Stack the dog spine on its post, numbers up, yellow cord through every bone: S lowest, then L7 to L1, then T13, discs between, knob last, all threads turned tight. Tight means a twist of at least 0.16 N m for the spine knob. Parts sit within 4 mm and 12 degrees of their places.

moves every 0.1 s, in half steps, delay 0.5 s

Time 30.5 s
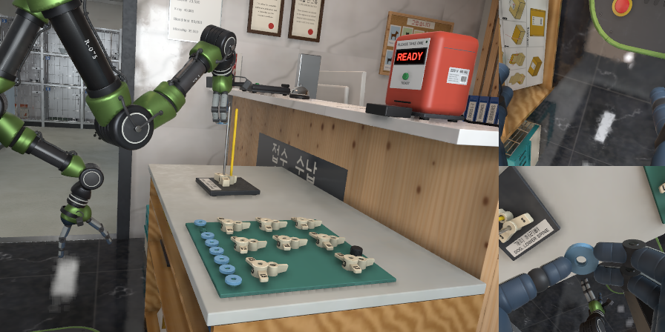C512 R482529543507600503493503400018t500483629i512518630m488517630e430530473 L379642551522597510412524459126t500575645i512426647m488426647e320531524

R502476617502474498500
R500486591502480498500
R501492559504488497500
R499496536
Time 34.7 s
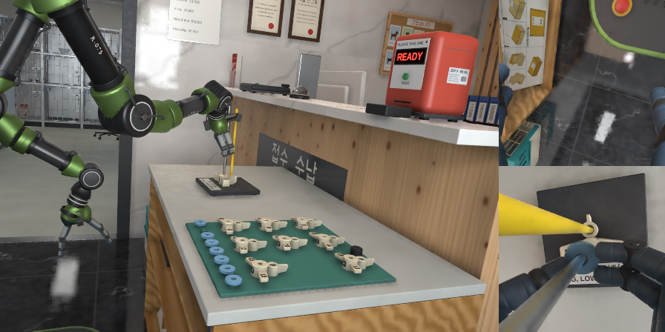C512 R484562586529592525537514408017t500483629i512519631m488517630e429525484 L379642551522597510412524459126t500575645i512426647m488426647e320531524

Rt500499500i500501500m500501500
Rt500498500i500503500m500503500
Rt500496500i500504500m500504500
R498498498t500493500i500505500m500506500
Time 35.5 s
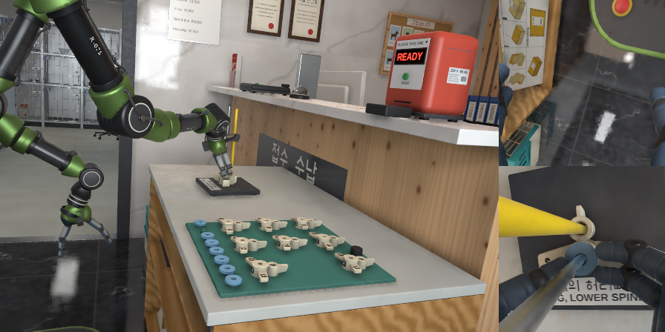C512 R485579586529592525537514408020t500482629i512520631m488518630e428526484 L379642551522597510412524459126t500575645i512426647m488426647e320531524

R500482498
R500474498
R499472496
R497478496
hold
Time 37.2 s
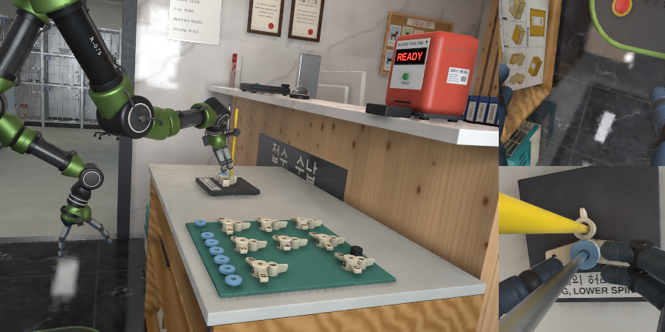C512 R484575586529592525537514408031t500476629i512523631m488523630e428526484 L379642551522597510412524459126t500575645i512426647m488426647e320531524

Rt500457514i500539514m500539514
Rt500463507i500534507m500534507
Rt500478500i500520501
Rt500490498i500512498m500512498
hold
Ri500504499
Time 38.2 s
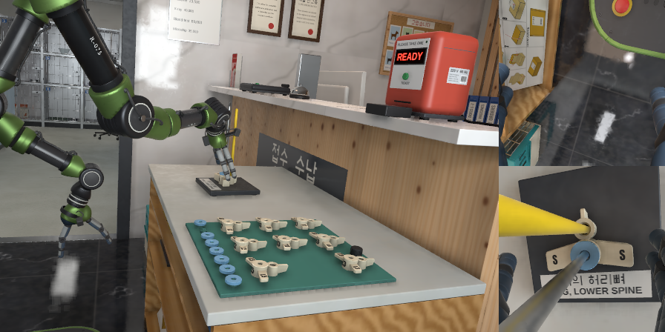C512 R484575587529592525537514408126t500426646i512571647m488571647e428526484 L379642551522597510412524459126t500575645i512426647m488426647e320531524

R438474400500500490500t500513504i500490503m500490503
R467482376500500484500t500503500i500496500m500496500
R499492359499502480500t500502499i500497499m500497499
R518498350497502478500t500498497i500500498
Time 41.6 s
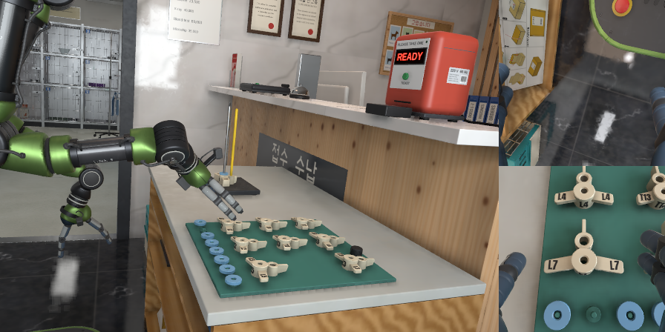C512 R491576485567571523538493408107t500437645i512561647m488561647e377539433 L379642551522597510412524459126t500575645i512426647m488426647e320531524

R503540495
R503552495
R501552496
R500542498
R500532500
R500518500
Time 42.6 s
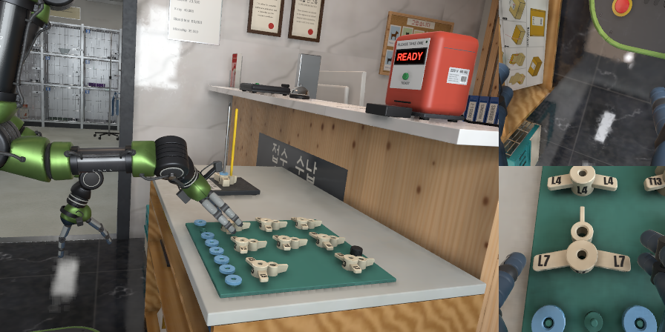C512 R492585484567571523538493408107t500437645i512561647m488561647e378539433 L379642551522597510412524459126t500575645i512426647m488426647e320531524

R498500502t500515502i500489502m500490502
Rt500503500i500498500m500498500
Rt500513501i500490501m500491501
Rt500515500i500489500m500485501
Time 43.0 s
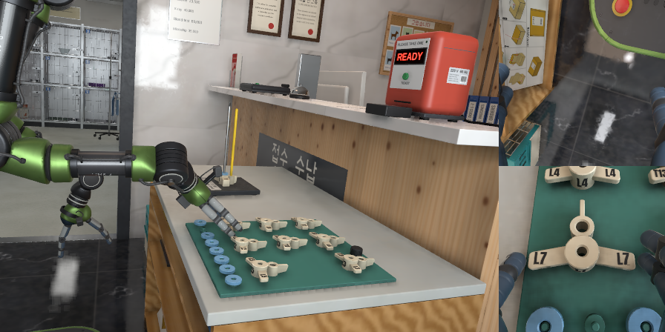C512 R492587484567571523538493408107t500437645i512561647m488561647e378540433 L379642551522597510412524459126t500575645i512426647m488426647e320531524

Rt500518500i500487500m500483501
R498500502t500526499i500484500m500474501
R499500504i500487499m500472500
R497500507t500530496i500484498m500463498
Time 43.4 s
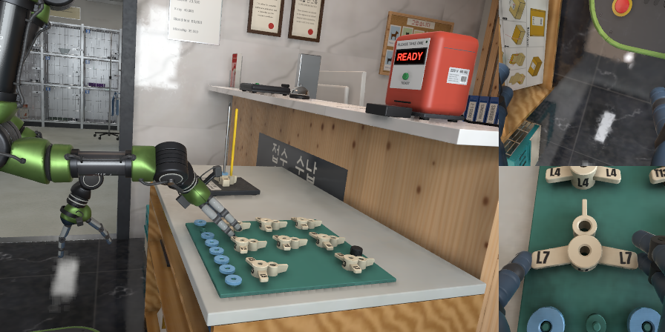C512 R492587484567571522538493408096t500444646i512555648m488559647e378540433 L379642551522597510412524459126t500575645i512426647m488426647e320531524

R497500507t500530495i500487497m500459497
R495500507t500530494i500490497m500457496
R497500507m500454496
R497498505i500495499m500458498
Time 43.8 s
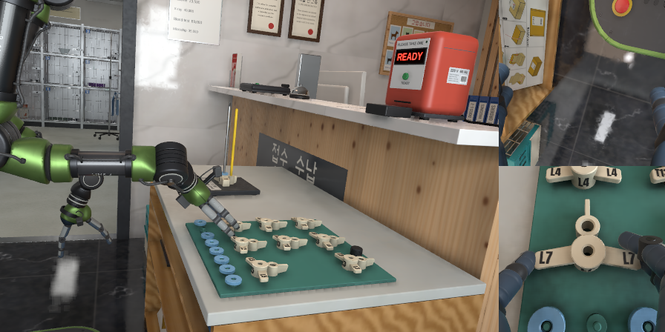C512 R491587485567571523538493408084t500449646i512540648m488561647e378540433 L379642551522597510412524459126t500575645i512426647m488426647e320531524

Rt500528496i500497499m500463499
Rt500526497i500499500m500465500
Rt500527496i500497499m500456497
Rt500529496i500495499m500454497
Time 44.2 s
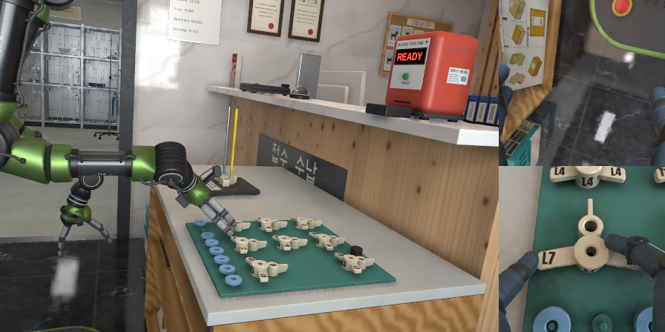C512 R491587486567571523538493408077t500452645i512529646m488562645e378539433 L379642551522597510412524459126t500575645i512426647m488426647e320531524

R500500500i500494499
hold
hold
R500486500
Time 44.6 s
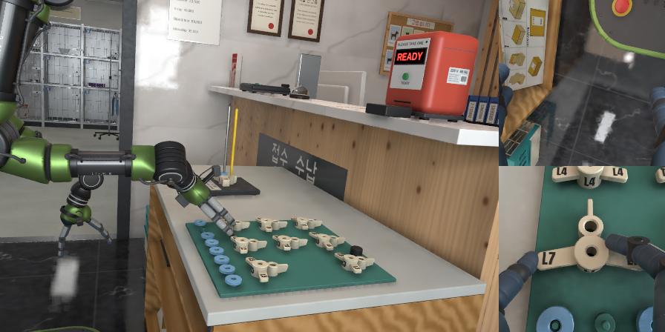C512 R491587486567571522538493408077t500452645i512529646m488563645e378539433 L379642551522597510412524459126t500575645i512426647m488426647e320531524

R498468500
R499438508
R497412519
R495394545500498500500
R492388570
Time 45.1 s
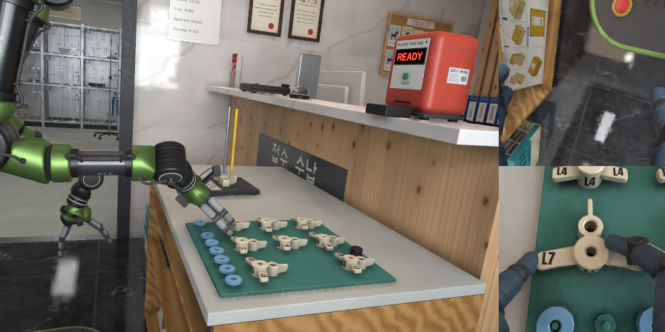C512 R491587486567571523538493408077t500452645i512529646m488563645e378539433 L379642551522597510412524459126t500575645i512426647m488426647e320531524

R492390590500496500500
R489394603
R488396609
R488396609500496500500
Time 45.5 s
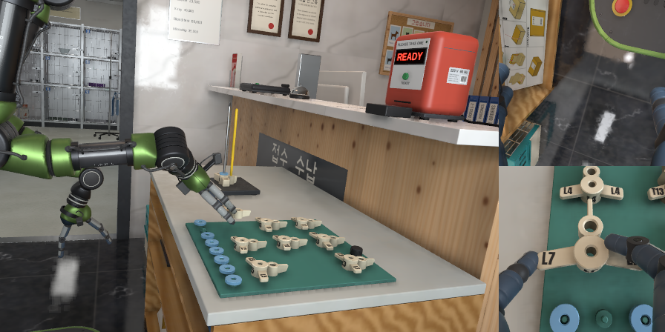C512 R491577488567571522538493408077t500452645i512529646m488563645e378539432 L379642551522597511412524459126t500575645i512426647m488426647e320531524

R488396609
R488396609
R489396611502496500500
R487396611
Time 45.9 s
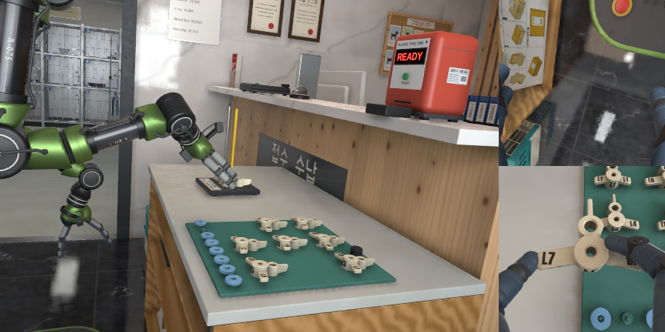C512 R489560502567571523540492409077t500452645i512529646m488563645e385541432 L379642551522597511412524459126t500575645i512426647m488426647e320531524

R486396609
R486396609500496502500
R487398611
R487402615500496500500
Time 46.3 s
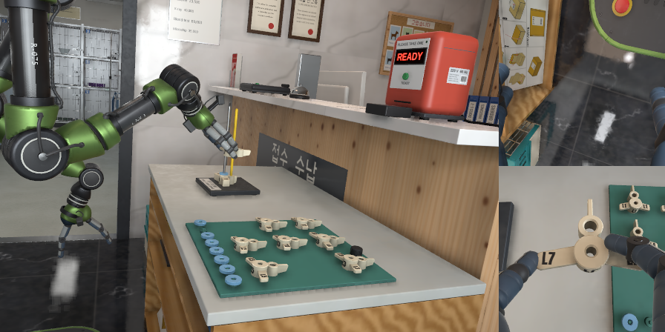C512 R488544520567571524541492409077t500452645i512529646m488563645e398542438 L379642551522597511412524459126t500575645i512426647m488426647e320531524

R486412621502496500500
R485424628
R484440632
R484454634500498500500
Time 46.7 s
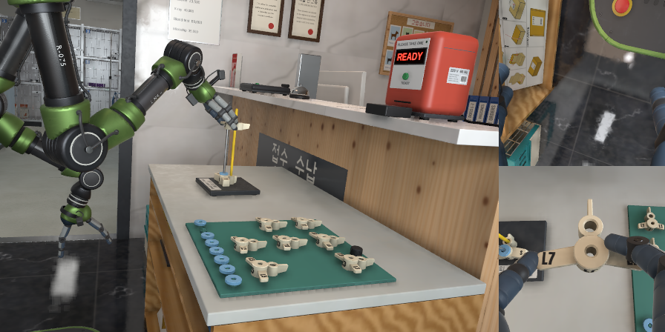C512 R486527537566571525543493410077t500452645i512529646m488563645e411540453 L379642551522597510412524459126t500575645i512426647m488426647e320531524

R485470616
R488482591
R491492560502498500500
R493494535
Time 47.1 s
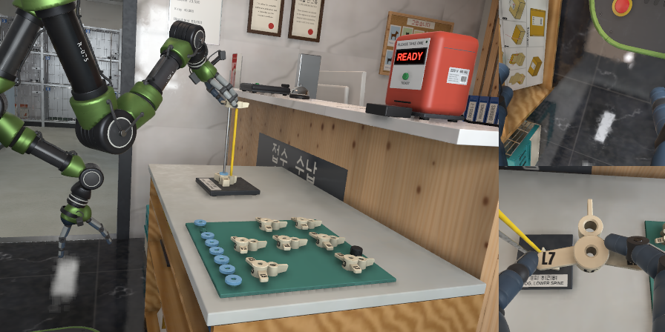C512 R484514557565571526544493410077t500452645i512529646m488563645e421534472 L379642551522597510412524459126t500575645i512426647m488426647e320531524

R496496517
hold
hold
Rm500453497
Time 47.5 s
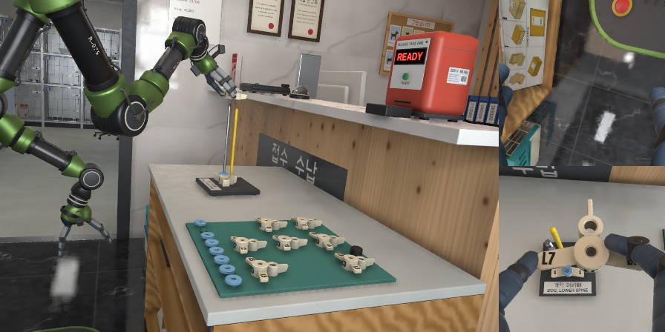C512 R482509576565571526544492411077t500452645i512529646m488563645e424526486 L379642551522597510412524459126t500575645i512426647m488426647e320531524

hold
hold
hold
hold
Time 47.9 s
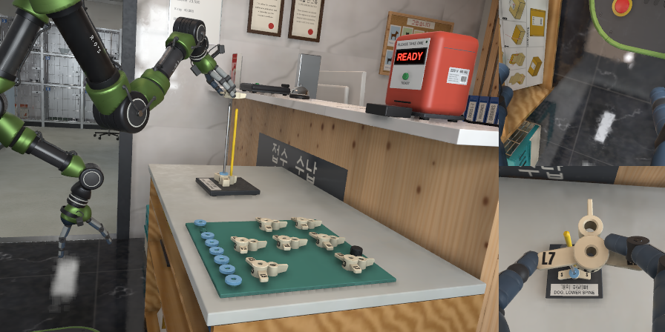C512 R481509579565571527545493411077t500452645i512529646m488563645e424524489 L379642551522597510412524459126t500575645i512426647m488426647e320531524

R497496494
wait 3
R500502514
R503504534
R505510546
R505514546
R503518532
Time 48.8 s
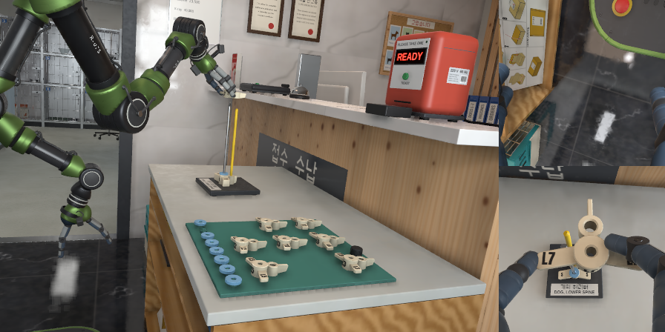C512 R481509579565571527545493411077t500452645i512529646m488563645e424524489 L379642551522597510412524459126t500575645i512426647m488426647e320531524

R500522514
R498530502
R498540498
R500554498
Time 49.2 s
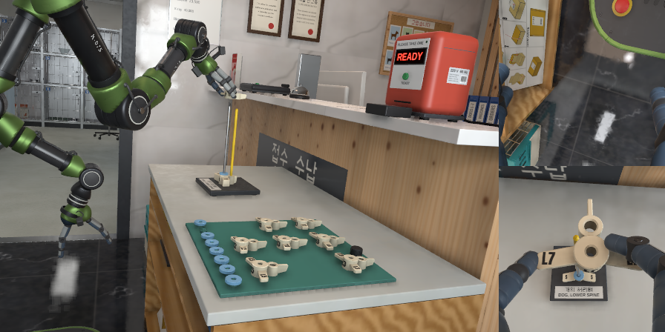C512 R482510584565571527545493411077t500452645i512529646m488563645e424522491 L379642551522597510412524459126t500575645i512426647m488426647e320531524

R499568496
R499588496
R497608496
R497624496
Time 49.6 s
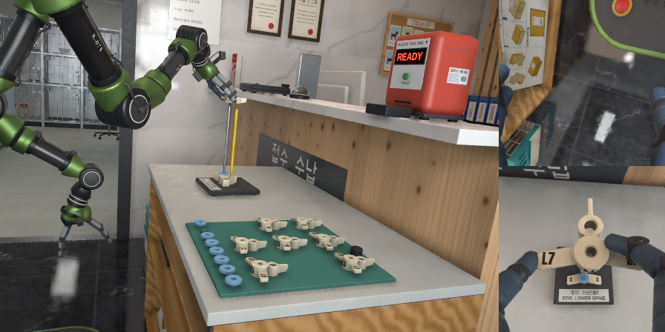C512 R482514588565571527545493411077t500452645i512529646m488563645e424522492 L379642551522597510412524459126t500575645i512426647m488426647e320531524

R497632496
R497634496
R497634496
R497634496
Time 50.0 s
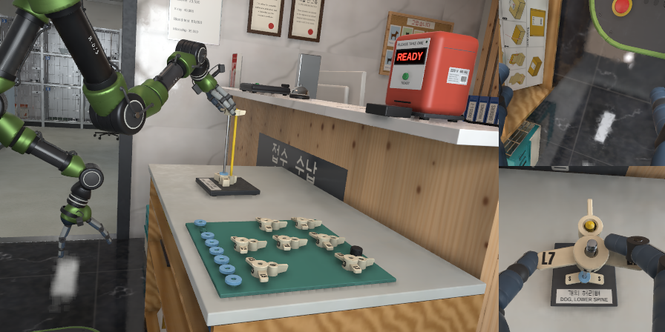C512 R482526588565571527545493411077t500452645i512529646m488563645e422525488 L379642551522597510412524459126t500575645i512426647m488426647e320531524

R497630496
R497612496
R497588496
R497558496
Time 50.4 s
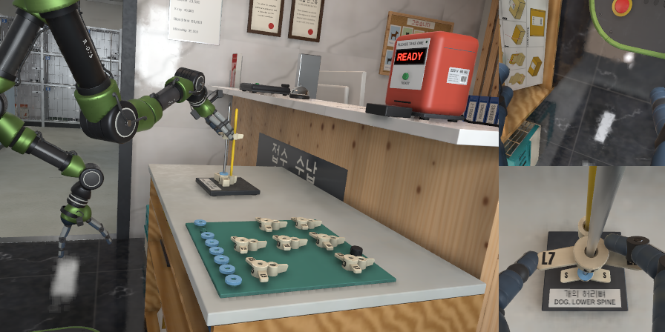C512 R482547588565571527545493411077t500452645i512529646m488562645e419529482 L379642551522597510412524458126t500575645i512426647m488426647e320531524

R497536496t500523498i500496499m500469501
R499518494t500508500i500498500m500488502
R501508492t500499500i500501500m500501500
Rt500498500i500502500m500502500
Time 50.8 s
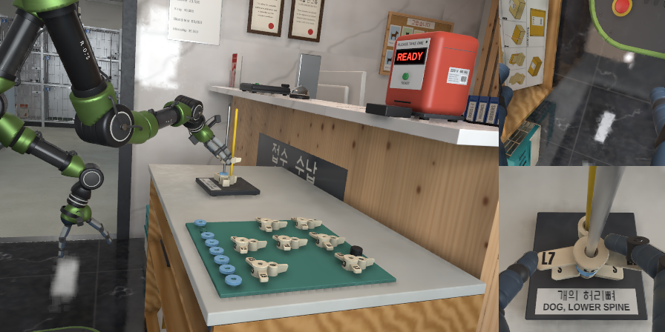C512 R482567588565571527545493411077t500452645i512529646m488562645e417531479 L379642551522597510412524458126t500575645i512426647m488426647e320531524

R502498490t500501500i500501500m500501500
R502496490t500500501i500502500m500502500
R504496489t500497500i500506500m500504500
R505496491t500490500i500523501m500509501
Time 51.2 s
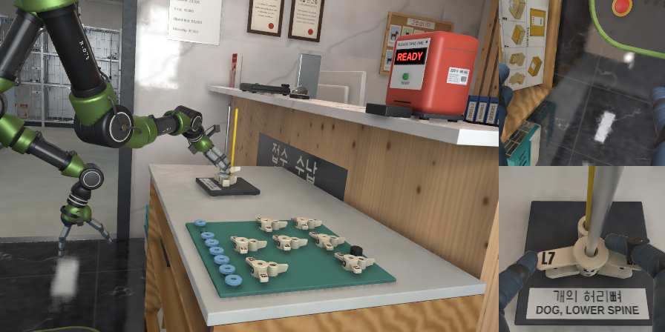C512 R482574588565571527545493411078t500451645i512529646m488563645e417532478 L379642551522597510412524458126t500575645i512426647m488426647e320531524

R503496491t500497500m500501501
Rt500490500i500525500m500506501
Rt500495500m500501500
Rm500500501
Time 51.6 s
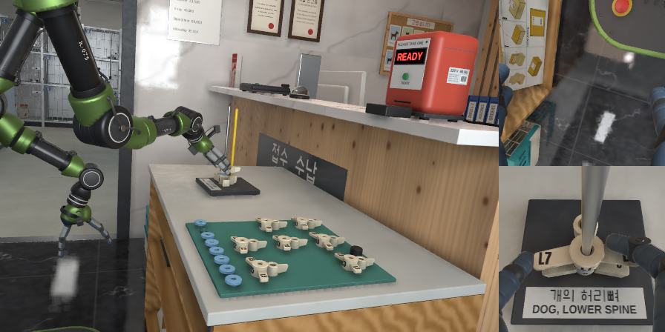C512 R482574587565571528545493411083t500447645i512530646m488564645e417532477 L379642551522597510412524458126t500575645i512426647m488426647e320531524

Rt500501501i500504500m500495501
Rt500502500m500494500
Rm500493500
Rt500501500m500494500
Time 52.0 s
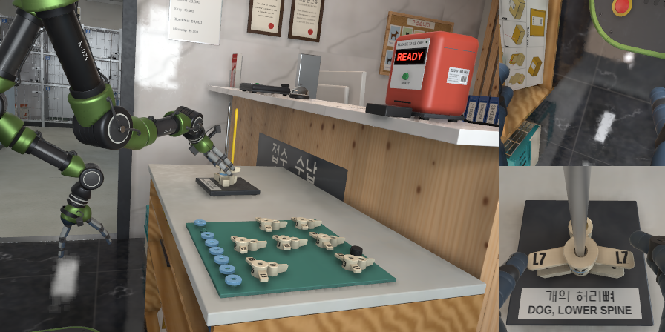C512 R483574585565571527545493411109t500437645i512555647m488572646e417532477 L379642551522597510412524459126t500575645i512426647m488426647e320531524

R500498498m500496500
hold
hold
Rt500499500i500501500
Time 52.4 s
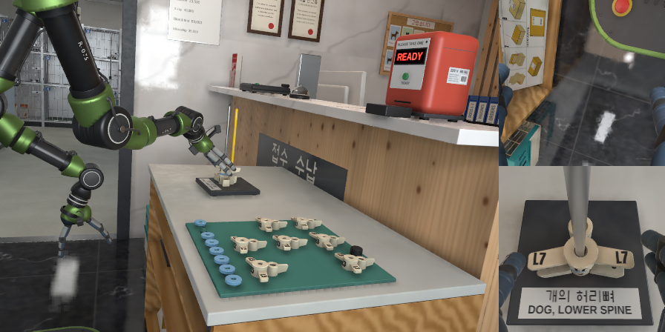C512 R483574585565571527545493411111t500437645i512562647m488567647e417532477 L379642551522597510412524459126t500575645i512426647m488426647e320531524

Rt500496500i500504500m500503500
Rt500492500i500508500m500508500
Rt500491501i500510500m500511500
Rt500492500i500508500
Rt500495500
Rm500501500
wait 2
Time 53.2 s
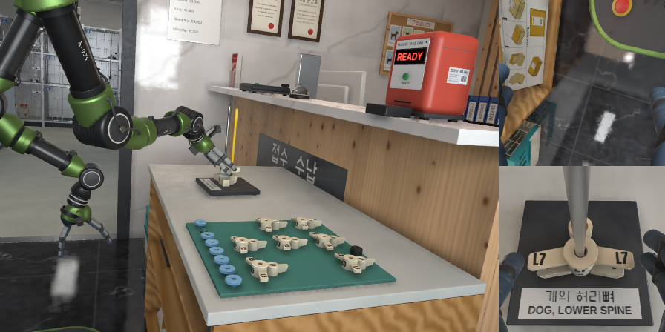C512 R483574586565571527545493411115t500433645i512566647m488565647e417532477 L379642551522597510412524459126t500575645i512426647m488426647e320531524

R478492489
R454484477t500504500i500496500m500496500
R430476452499502504500t500512500i500488500m500488500
R422474425498504510500
R440480396495508521500t500511499i500489499m500490499
R471492373492510529500t500511499i500489499m500490499
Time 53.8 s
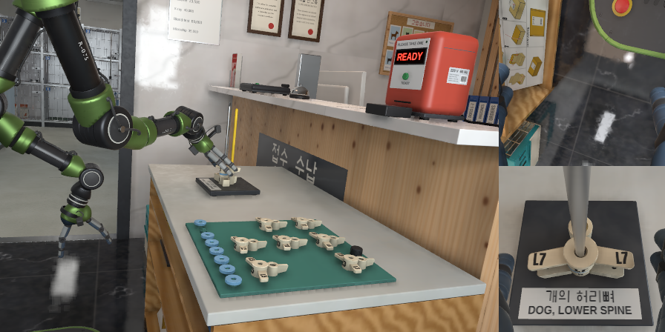C512 R483574586565571527545493411126t500425646i512574647m488574647e417532477 L379642551522597510412524459126t500575645i512426647m488426647e320531524

R495500359489514536500t500511500i500489500m500489500
R508504353488514540500t500512500i500488500m500488500
R512506351488514540500t500513498i500487497m500487498
R512506351488514540500t500512495i500488494m500488495
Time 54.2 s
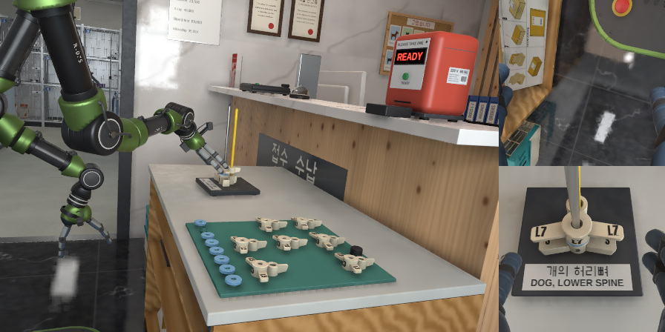C512 R476572581564572527545493411117t500432646i512566647m488566647e412536470 L379642551522597510412524459126t500575645i512426647m488426647e320531524

R512508351488514540500t500513489i500487488m500487489
R512508351488514540500t500513486i500487487m500487486
R514508350488514542500t500512489i500489490m500489489
R514508350488514542500t500511494i500490495m500490494
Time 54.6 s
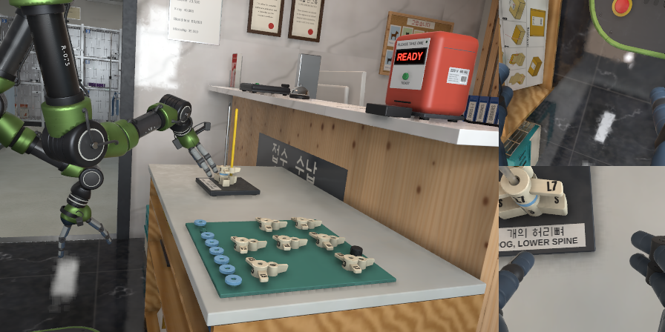C512 R471570559552583520540497408088t500447645i512552647m488552647e409540457 L379642551522597510412524459126t500575645i512426647m488426647e320531524

R514510352488514540500t500500499i500501500m500501500
R514512352490514538500t500509495i500493497m500493497
R512520354491512532500t500503499i500498499m500498499
R511524359492510526500t500511496i500492497m500492497
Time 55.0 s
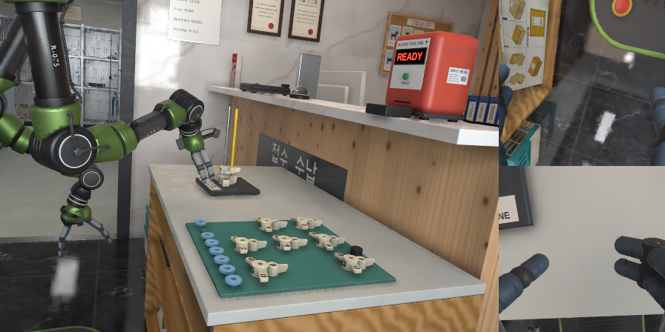C512 R472572535533594511534500406054t500463636i512534636m488535637e407541448 L379642551522597510412524459126t500575645i512426647m488426647e320531524

R508528381495506517500t500501502i500498501m500498501
R506524408t500504499i500496499m500496499
R505518439497502505500t500497502i500501501m500500501
R502512461
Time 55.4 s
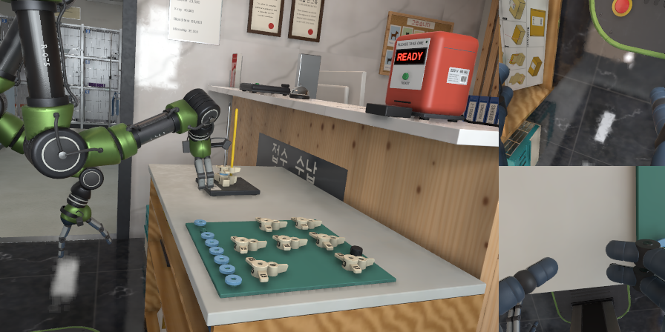C512 R474574512512599504526501404040t500471630i512528631m488528632e405542443 L379642551522597510412524459126t500575645i512426647m488426647e320531524

Ri500501501
R500504490
hold
hold
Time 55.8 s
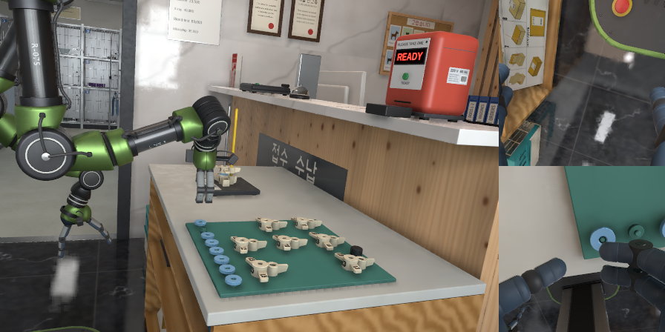C512 R476578492501600501522501403028t500478629i512522630m488523630e402542440 L379642551522597510412524459126t500575645i512426647m488426647e320531524

hold
hold
hold
hold
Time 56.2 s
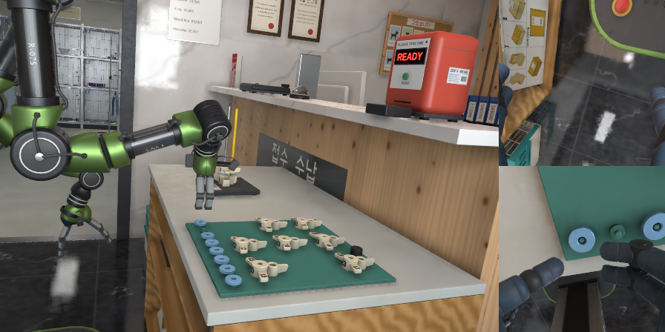C512 R476579487500600500522500402030t500476629i512523631m488523630e401542440 L379642551522597510412524459126t500575645i512426647m488426647e320531524

R500500502
R501500504
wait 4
R498518498
R500536498
R500550498
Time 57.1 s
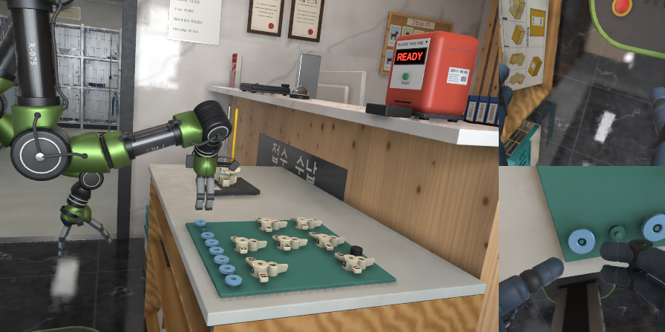C512 R476580487500600500522500402030t500476629i512523631m488523630e401542440 L379642551522597510412524459126t500575645i512426647m488426647e320531524

R500550500
R500540500
R498528500
R498516500
hold
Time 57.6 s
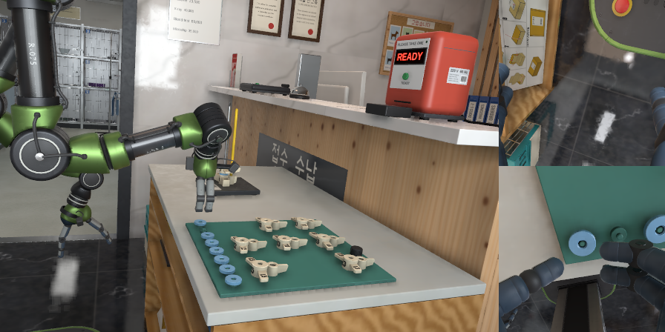C512 R476582487500600500522500402030t500476629i512523631m488523630e401542440 L379642551522597510412524459126t500575645i512426647m488426647e320531524

hold
Rt500504500i500496500m500496500
Rt500505500i500495500m500495500
Rt500505500i500495500
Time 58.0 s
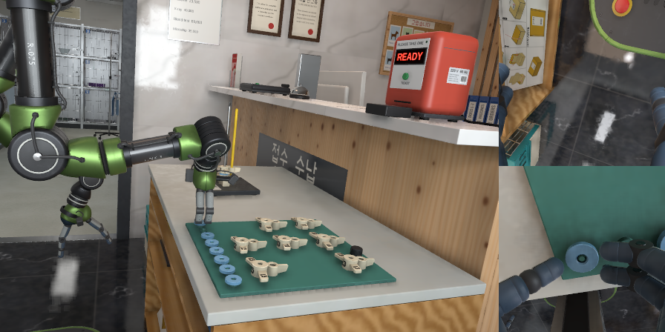C512 R476589487500600500522500402030t500476629i512523631m488523630e400542439 L379642551522597510412524459126t500575645i512426647m488426647e320531524

Rt500505500i500495500m500495500
Rt500505500i500495500m500495500
Rt500499500i500495500m500501500
Rt500501499i500499499m500499499
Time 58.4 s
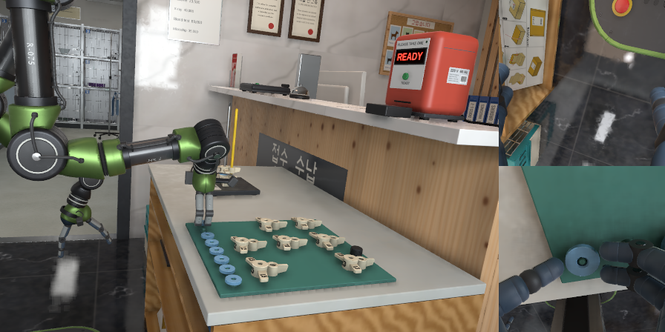C512 R476590487500600500522500402029t500476630i512522631m488522630e400542439 L379642551522597510412524459126t500575645i512426647m488426647e320531524

Rt500503498i500498498m500498498
hold
Rt500502499i500499499
hold
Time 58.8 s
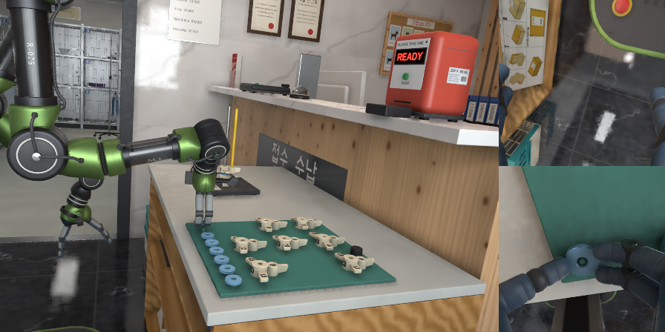C512 R476590487500600500522500402018t500482630i512517631m488518631e400542439 L379642551522597510412524459126t500575645i512426647m488426647e320531524

hold
R500488498
R500470500t500503499
R501442506
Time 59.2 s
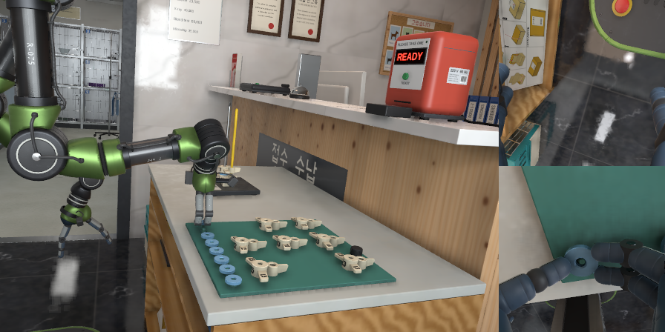C512 R476590487500600500522500402018t500482629i512516630m488517630e400542439 L379642551522597510412524459126t500575645i512426647m488426647e320531524

R500420516
R502404540502498498500
R504398564
R505398586502496498500
R507402600502496498500
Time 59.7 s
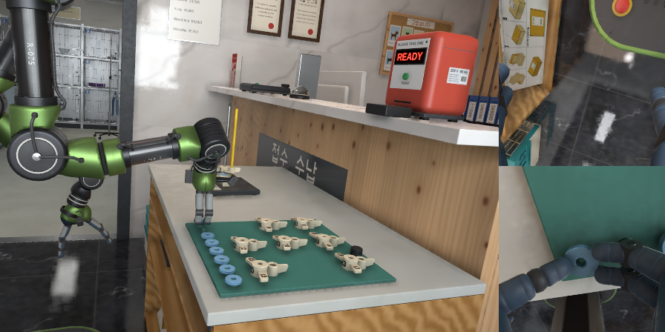C512 R476588487500600500522500402018t500482629i512516630m488518630e400542439 L379642551522597510412524459126t500575645i512426647m488426647e320531524

R506406606502496498500m500497499
R506406608504496497500
R506406608504496497500
R506406608504496497500
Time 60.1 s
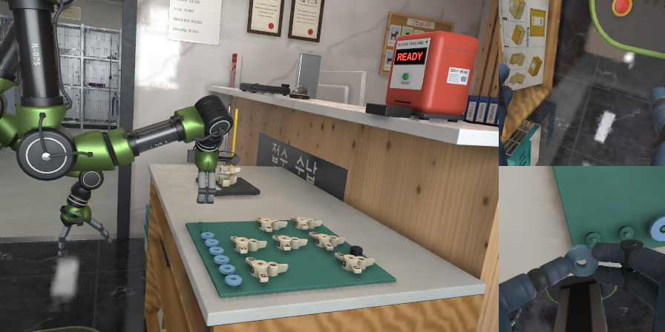C512 R477575492501600500522500403018t500482629i512516630m488518630e404542441 L379642551522597511412524459126t500575645i512426647m488426647e320531524

R507408610504496497500i500498500
R507408610504496497500
R506408608503496495500t500504498
R506406608503496495500
